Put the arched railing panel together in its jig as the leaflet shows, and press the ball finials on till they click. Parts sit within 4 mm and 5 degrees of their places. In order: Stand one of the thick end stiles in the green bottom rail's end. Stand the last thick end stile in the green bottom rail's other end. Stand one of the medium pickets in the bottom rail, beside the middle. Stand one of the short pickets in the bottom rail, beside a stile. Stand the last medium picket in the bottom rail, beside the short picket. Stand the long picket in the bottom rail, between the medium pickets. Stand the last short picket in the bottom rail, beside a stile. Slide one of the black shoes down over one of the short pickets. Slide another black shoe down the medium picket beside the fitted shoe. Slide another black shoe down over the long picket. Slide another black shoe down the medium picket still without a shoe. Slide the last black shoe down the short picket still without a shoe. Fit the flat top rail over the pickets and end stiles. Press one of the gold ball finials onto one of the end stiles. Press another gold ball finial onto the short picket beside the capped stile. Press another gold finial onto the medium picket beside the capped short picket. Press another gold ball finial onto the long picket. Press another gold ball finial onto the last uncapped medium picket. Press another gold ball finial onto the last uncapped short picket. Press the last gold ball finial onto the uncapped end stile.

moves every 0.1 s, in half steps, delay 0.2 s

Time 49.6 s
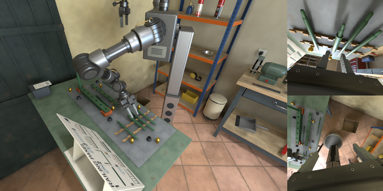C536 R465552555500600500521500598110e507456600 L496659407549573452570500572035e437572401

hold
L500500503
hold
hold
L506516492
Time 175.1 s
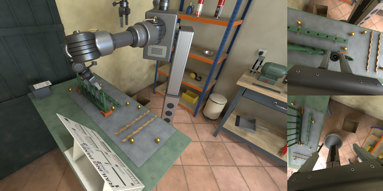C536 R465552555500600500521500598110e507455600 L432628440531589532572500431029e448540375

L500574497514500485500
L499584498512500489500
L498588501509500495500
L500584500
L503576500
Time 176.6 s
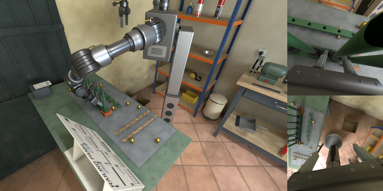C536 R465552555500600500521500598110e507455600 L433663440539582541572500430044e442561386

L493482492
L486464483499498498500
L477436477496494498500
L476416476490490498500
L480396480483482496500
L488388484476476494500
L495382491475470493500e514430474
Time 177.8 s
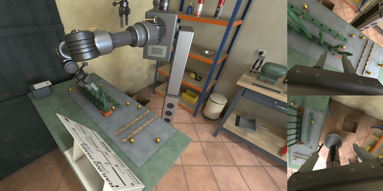C536 R465552555500600500521500598110e507455600 L427624434533589530588482456044e447538376

L513434576469458495500e462432554
L516468597473462497500e447456576
L518506609477468499500
L515530609482474500500
L514550604484474500500
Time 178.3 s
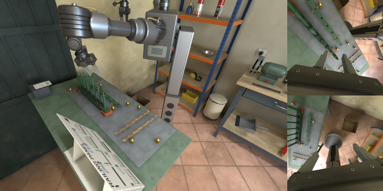C536 R465552555500600500521500598110e507455600 L429605447527595517596473494044e441521385

L511564597484472503500
L504576587481466503500e449540611
L498586574478460506500
L489600555474454507500
L483606539474452510500
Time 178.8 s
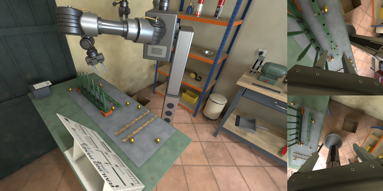C536 R465552555500600500521500598110e507455600 L431615469523597509595475518044e426526410

L478612527472450511500
L477610520475452514500
L481600514479458513500e498570568
L484588509485468510500e504566550
L490566504491482508500e505552533
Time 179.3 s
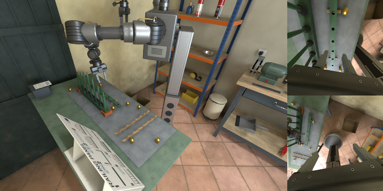C536 R465552555500600500521500598110e507455600 L428643481516599494579491560044e420543434

L497548500495492504500e506540513
L499524498
hold
hold
hold
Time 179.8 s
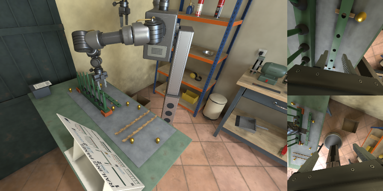C536 R465552555500600500521500598110e507455600 L426657483512599488569500572044e422555441

hold
L500512500
L499524498
L499538498
L499544498
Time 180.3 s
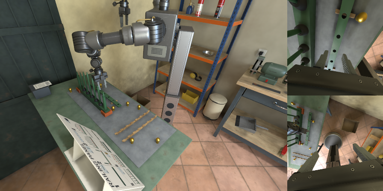C536 R465552555500600500521500598110e507455600 L426659483512599488569500572044e422555441

L501544502
L501536502
L500528500
L500520500
L500512500
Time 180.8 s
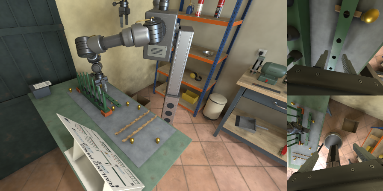C536 R465552555500600500521500598110e507455600 L425668483512599488569500572044e423563443

hold
hold
L500498500500502500460
L500498500500502500460
L500500500500500500460
L500500500500500500465
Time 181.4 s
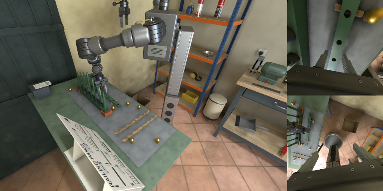C536 R465552555500600500521500598110e507455600 L425671483512599488570500572044e424565444

hold
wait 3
L500490500
L500478500
L500460500
L502446499e489458491
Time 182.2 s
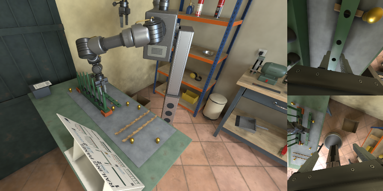C536 R465552555500600500521500598110e507455600 L425670483512599488570500571030e424564444

L497426497e487444488
L495416494e488442484
L489410491e490438477
L484410485e492436475
L480410480e495424473
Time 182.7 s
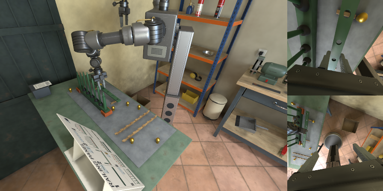C536 R465552555500600500521500598110e507455600 L425655482512599488570500572030e421555440

Re498500501 L479408479e497416479
L482410479e500416479
L480408480e503424473
L480410480e507424478
L480408480e511416485
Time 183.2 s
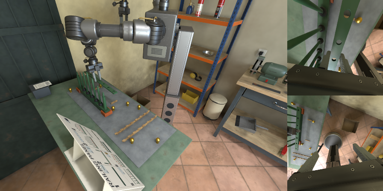C536 R465552555500600500521500598110e507455600 L420634477512599489570500572030e420537434

L480410480e514416482
L479410479e516428478
L479410476e518430479
L475418474e522426486
L470434468e521438487
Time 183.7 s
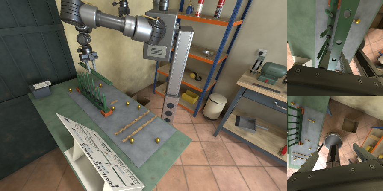C536 R465552555500600500521500598110e507455600 L415613472512599488570500571030e423518429

L465454467e515462484
L471488470500498500500e505492488
L479514479e498510494
L489524488e494518500
L496520495e494516502
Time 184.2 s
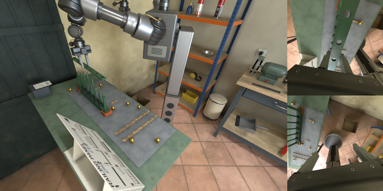C536 R465552555500600500521500598110e507455600 L407603465512599489570500572030e427507424

L503510500e497508505
Le498502504
hold
hold
hold
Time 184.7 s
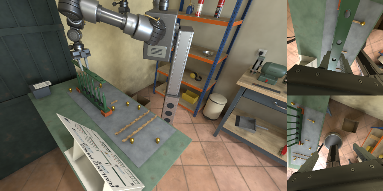C536 R465552555500600500521500598110e507455600 L406608464512599489569500572030e426511424

L500498500499500498500
L500504500
L503506500
L503508500
L503506500
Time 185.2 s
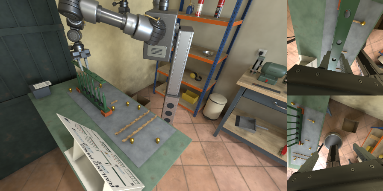C536 R465552555500600500521500598110e507455600 L406609464512599488569500572030e426511424

L502508499
L501508502
L501508502
L501506502
L503506500
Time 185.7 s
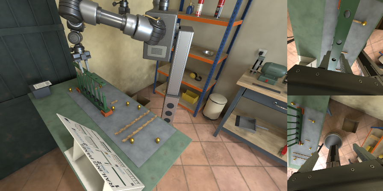C536 R465552555500600500521500598110e507455600 L406612463512599489569500572030e425513424

L503508500
L503508500
L500508500
L500506500
L501506502
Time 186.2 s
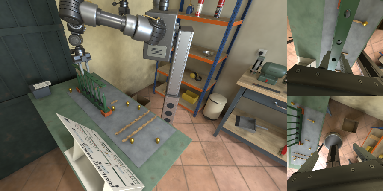C536 R465552555500600500521500598110e507455600 L406615463512599489569500572030e424516425

L503506500
L503508500
L503508500
L501508502e498502507
L500506500e498504507
